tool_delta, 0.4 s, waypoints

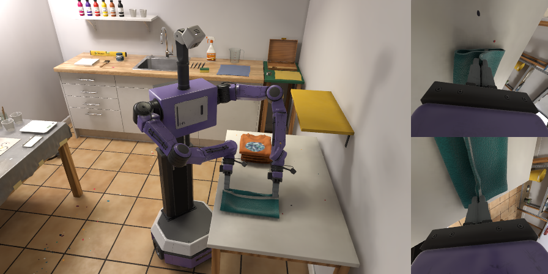R 116 1039 1153, -8 82 -57, -13 -57 -81, 4. L 368 1043 1096, -9 82 -56, -13 -57 -81, 7. Base. Camera 1094, 0 53 85, 100 0 0

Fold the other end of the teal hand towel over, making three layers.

R500498500500500500498 L500497501500500500501 B500500500
